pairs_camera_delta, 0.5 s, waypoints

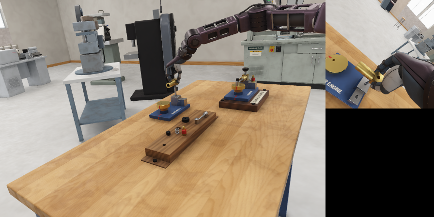R 51 -125 1030, 8 94 32, -84 -11 54, 18, tips 13 19 104, 19 50 106, 6 50 105, -9 36 47, -18 35 43. Camera 379, -10 -93 -35

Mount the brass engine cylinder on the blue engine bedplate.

position x=+0 y=+8 z=+5 rotation rx=-2.2 ry=-1.8 rz=+1.0 grip=-15 thumb thumb_x=+3 thumb_y=+26 thumb_z=-9 index index_x=-2 index_y=-14 index_z=-5 middle middle_x=-1 middle_y=-11 middle_z=-5 ring ring_x=+0 ring_y=+0 ring_z=+0 little little_x=+0 little_y=+0 little_z=+0
